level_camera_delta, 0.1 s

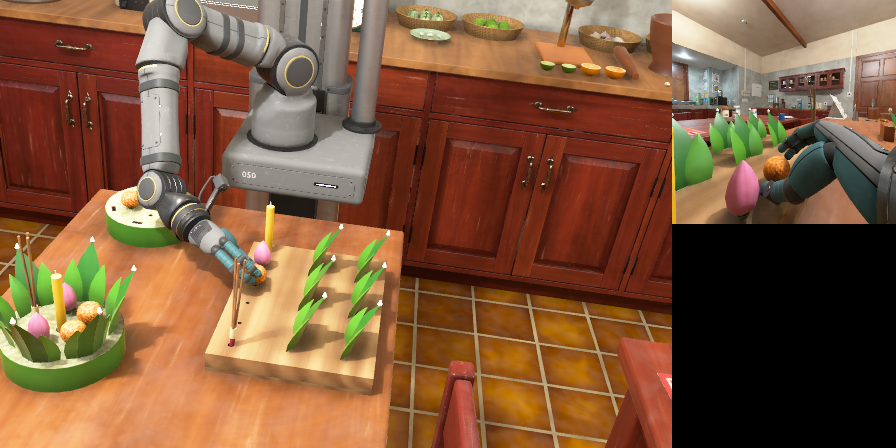R -71 623 929, 80 57 -18, 7 -39 -92, 42, tips 13 12 104, 18 67 105, 3 66 105. Camera 678, 5 49 87, 100 -9 0

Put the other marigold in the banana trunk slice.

R500501500500500500499t500502500i500499500m500499500
